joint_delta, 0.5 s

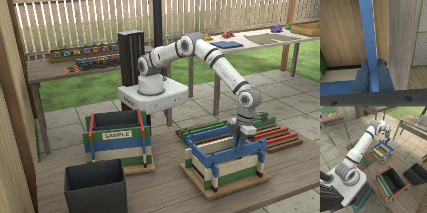R joints -2 59 62 -12 62 -71, 751 -16 185, -3 -19 -98, 98 -18 0, 12. Torso joints 597. Base. Camera 1488 -856 880, -77 49 -41, 55 83 -3

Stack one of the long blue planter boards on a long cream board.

R500516498499487503489 B500500500
